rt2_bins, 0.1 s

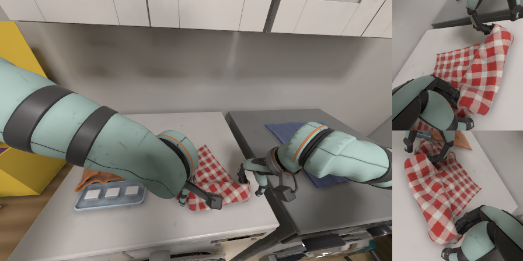R 404 -203 126, -23 -10 -97, 88 41 -25, 31, tips 12 18 105, 18 61 105, 3 61 105. L 403 -22 127, -24 9 -97, -91 33 25, 31, tips 12 -17 105, 18 -61 105, 3 -61 105. Base. Head -8 22. Camera 245 -14 473, 76 -13 -63, -13 -99 4

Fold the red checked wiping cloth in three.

0 128 128 129 128 128 128 154 128 128 128 128 128 128 128 128 128 128 128 128 128 128 128 154 128 128 128 128 128 128 128 128 128 128 128 128 128 128
